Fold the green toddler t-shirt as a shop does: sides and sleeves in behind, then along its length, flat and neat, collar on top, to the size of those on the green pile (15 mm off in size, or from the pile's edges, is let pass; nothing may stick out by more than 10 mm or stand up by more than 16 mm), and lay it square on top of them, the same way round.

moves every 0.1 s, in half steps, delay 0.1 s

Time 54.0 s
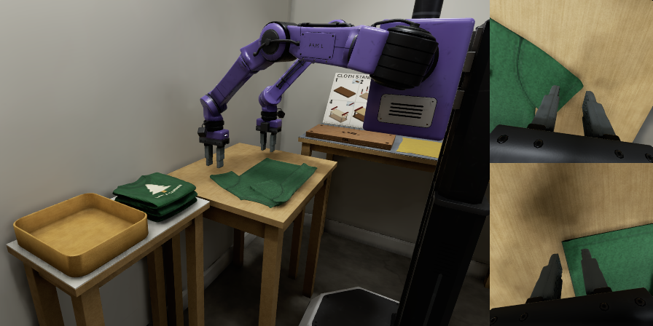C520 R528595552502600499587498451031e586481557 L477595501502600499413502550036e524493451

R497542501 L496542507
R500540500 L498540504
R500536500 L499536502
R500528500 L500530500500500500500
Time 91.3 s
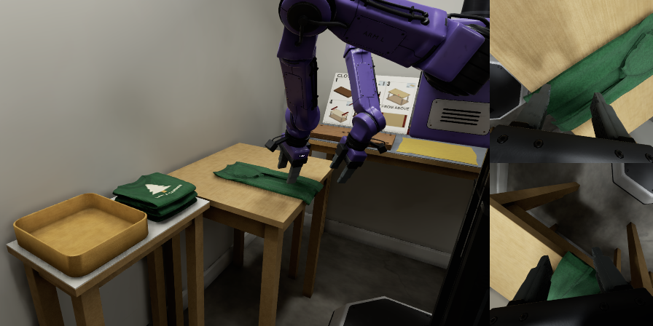C520 R583594488479591537519541411060e592472511 L537588469491592537464462585060e528477393

R501500507518472509500e490534511 L535500471521466499500
R499500506518472509500e490538506 L533500474521468504500
R495500504519472512500e489540503 L534500477520470510500
R495502502520470513500e487542503 L536504478519472515500
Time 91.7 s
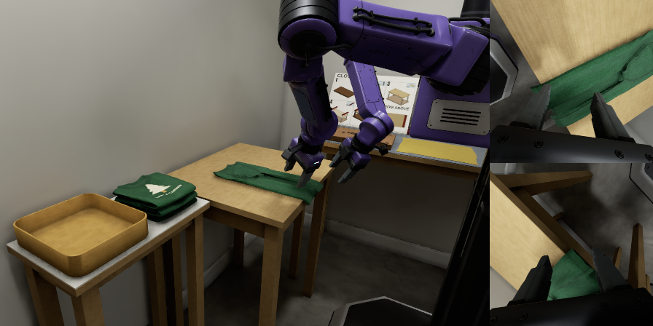C520 R583594490469586541530550419060e591477513 L543589464484588545450453573060e526486380

R496504500519470515500e488548498 L539506482519474519500
R495504497521470515500e487552495 L542508484520474522500
R496506498521470515500e488554494 L545510487520474522500
R496506498521470515500e490558497 L548512491520474522500
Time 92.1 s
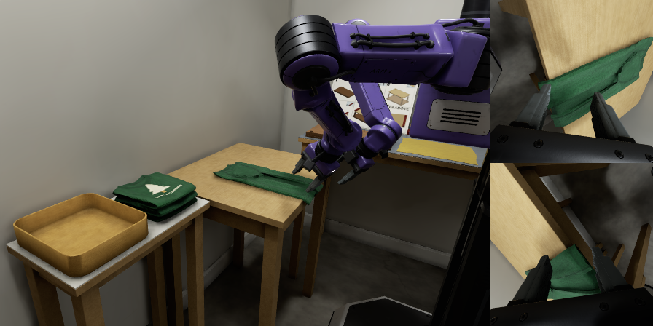C520 R583595490456578545538561431060e589484513 L549590461469581550446441560060e525499375

R496508495520470517500e491560495 L547516493520476522500
R496510495520470517500e493562496 L546518494520476522500
R496510495519470516500e496562498 L543520495519476521500
R497512496519470515500e499564502 L540520496519474521500e527604539
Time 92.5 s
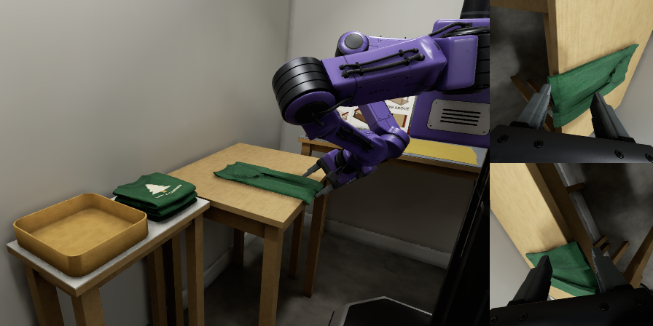C520 R582596489443569545543572445060e587493512 L556592459453571553446430546060e526514378

R498512495521470515500e502566505 L535522498519476521500e531594545
R497514496520472517500e505570507 L530522499518480523500e531582550
R496516495519472519500e508574511 L524524501519484523500e530568551
R495518493519474521500e513578514 L521526504518490525500e530560551
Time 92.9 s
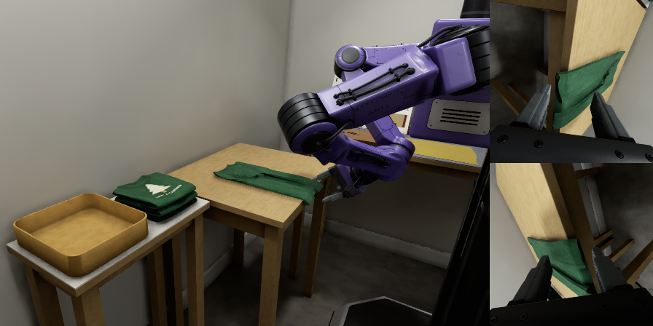C520 R581598489430558542544581460060e587503513 L561596459439559553449420532060e531529385

R495520493518474523500e519582515 L518530505516496526500e531552550
R496522491517478524500e517574506 L513532505514498525500e529546544
R496522491515480523500e515564497 L512530504513500523500e528540537
R497520492510484519500e512548490 L507526504510500519500e523530530
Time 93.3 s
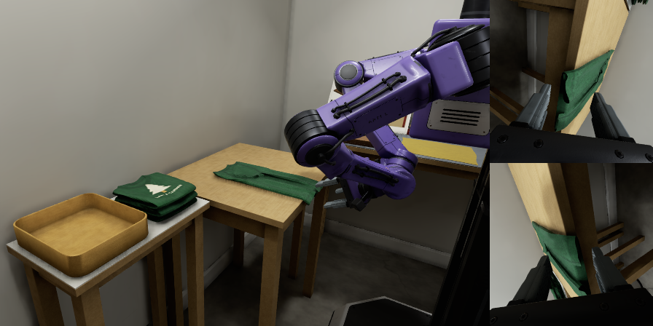C520 R580602488419545537538589474060e590515515 L564601459430545555460411523060e535537392

R497514494509486514500e509532491 L505518503508500515500e518522523
L504512502
R499504497
hold
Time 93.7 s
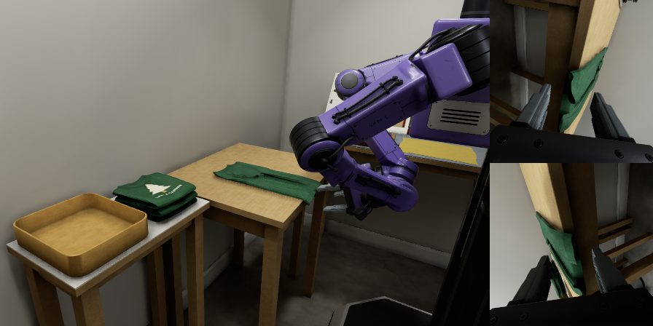C520 R580604487413538533533593481060e591522513 L565604460427537557467407519060e539542396

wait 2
R499502502 L499502502
R495504504 L496504503e497492514
R493508505e502500501 L493508505e495490522
R489510508e502502505 L490510506e493486526
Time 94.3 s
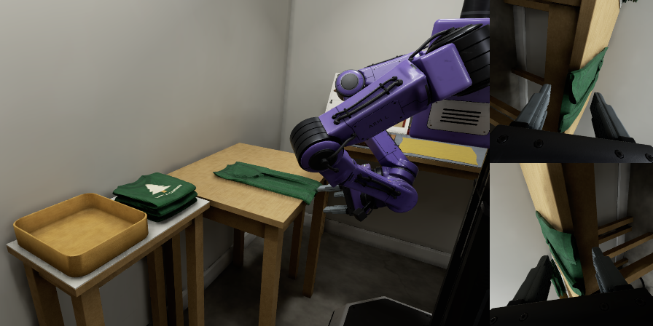C520 R580604487413537533533593481060e591522513 L564604460427537557467407519060e539542397

R486512509e503504511 L486512509e495486527
R484512510e503504511 L484512510e495484527
R484512510 L481512510e494482529
R481510510 L481510510e494480529
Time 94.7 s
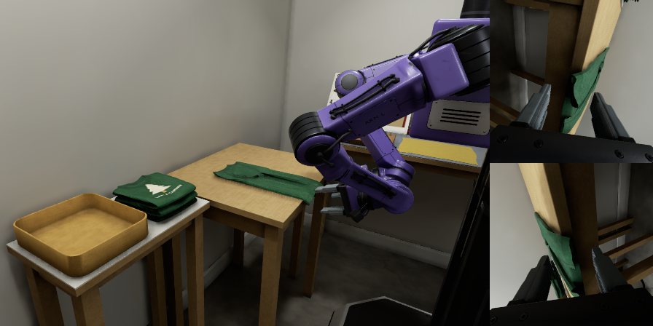C520 R578606488413537533533593481060e592522514 L563606461427537557468407518060e538540401

R481508510 L481508510e494480529
R481504510 L481504510e492478528
R480502512 L478502511e492476528
R477500513e500488509 L477500513e492472529
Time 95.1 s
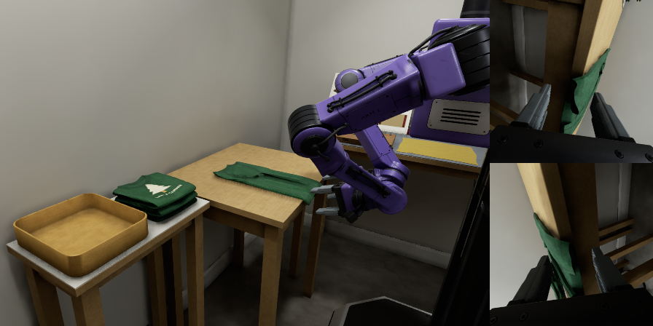C520 R575607490413537533533593481060e591521514 L560607463427537557468407519060e538537406

R475500514e501490516 L475500514e494472529
R475500514e502492519 L475500514e494470529
R475500514 L475500514e494472529
R477498513 L476500512e495472527
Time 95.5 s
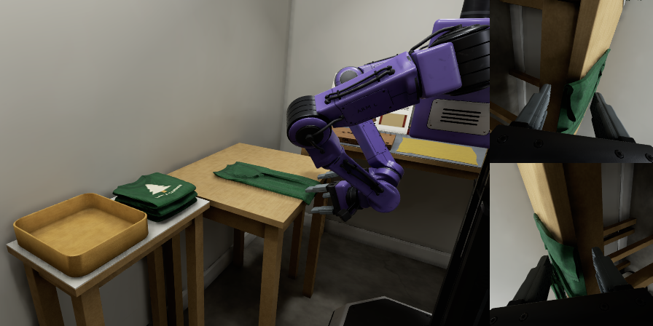C520 R571607492413537533533593481060e591519516 L556607465427537557467407518060e537532410

R481498510 L481498510e498474526
R486496506 L485496508e499476524
R491492504 L491490504e500478522
R494484503 L495484502e497476519
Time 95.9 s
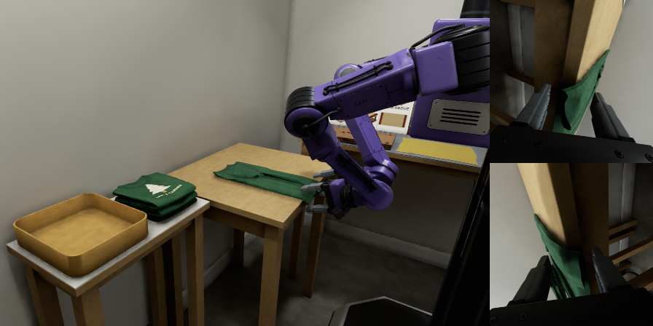C520 R568607494413537533533593481060e591517516 L553607467427537557467407518060e536528415

R496480503 L497478501
R499476502 L499476502
R500478500 L500478500
R500480500 L500480500
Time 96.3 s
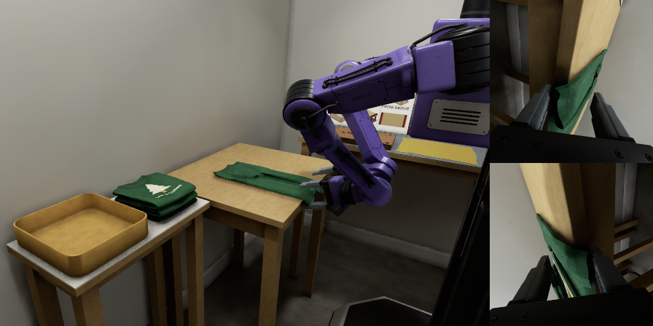C520 R567604494413537533533593481060e590515517 L552604467427537557467407519060e535525417

R500484500 L500484500
R500486500 L500488500
L500492500
hold
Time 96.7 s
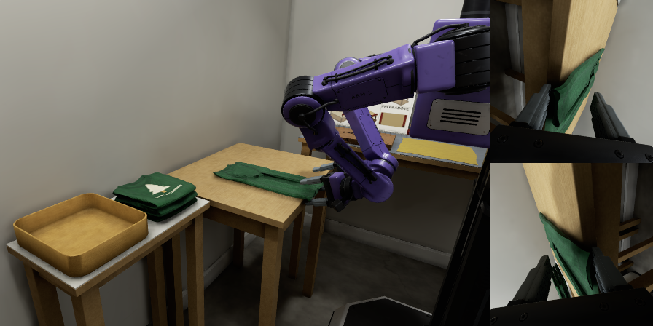C520 R567602494413537533533593481060e590512518 L552602467427537557467407519060e535523416

hold
hold
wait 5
R503498499501500503500 L503498499501500503500
R504496497503500504500 L504496497
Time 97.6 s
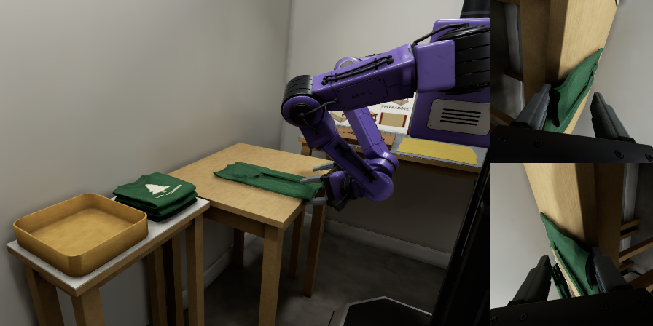C520 R567601494413537533533593481060e590512518 L552601467427537557467407518060e534523416

R509494496503500506500 L506494497503500506500
R510492494506500510500 L510492494504500509500
R513490493507500513500 L513490493507500513500
R513488493508500515500 L515488492508500515500
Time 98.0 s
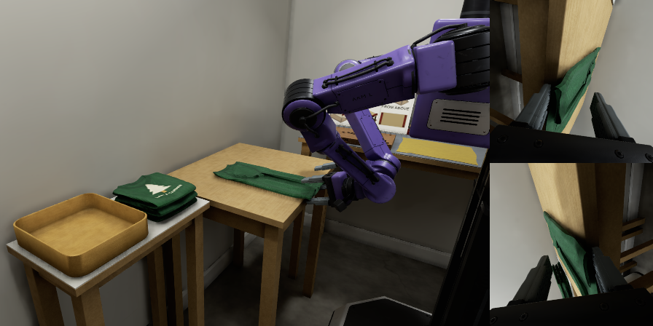C520 R568600494412533534529594484060e591514518 L553600466426534558471406517060e535525415

R513486493508500515500 L514486494510500516500
R512486495509500518500 L512486495510500516500
R510486494509500518500 L509486496510500516500
R509486496510500519500 L507484495510500519500
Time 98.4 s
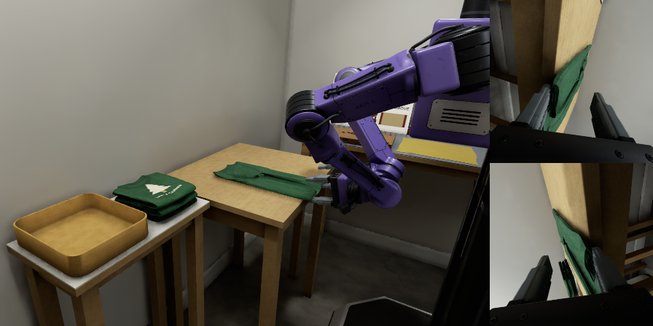C520 R570598493410524535521597488060e594521522 L555598465423524559479403512060e536530412

R507486495510500516500 L506486497509500518500
R505488498508500515500 L506488497510500516500
R504490497507500513500e533536528 L504490497507500513500
R503492499506498510500e529528526 L503492499506500510500
